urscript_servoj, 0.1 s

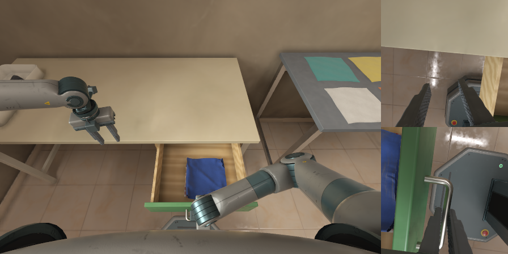R joints 39 20 -110 125 -150 92 22, 204 -42 698, 0 0 -100, -100 -1 0, 12. L joints 91 61 -114 123 -103 71 -102, 472 334 913, 0 0 -100, 24 -97 0, 51. Torso joints 786. Base. Head 0 55. Camera 124 2 1500, 57 0 -82, 0 -100 0
servoj([0.6805, 0.3559, -1.9269, 2.1856, -2.6257, 1.6042, 0.3917]) # right
rq_move(232) # right
servoj([1.5827, 1.0666, -1.9842, 2.1452, -1.7975, 1.2367, -1.7819]) # left
rq_move(153) # left
set_torso([0.786])
set_base([0.000, 0.000, 0.0000])
set_head([0.0014, 0.9587])

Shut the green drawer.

servoj([0.7220, 0.3661, -1.9153, 2.1680, -2.6232, 1.5806, 0.3856]) # right
rq_move(255) # right
servoj([1.5831, 1.0669, -1.9840, 2.1449, -1.7962, 1.2371, -1.7830]) # left
set_torso([0.785])
set_head([0.0043, 0.9585])
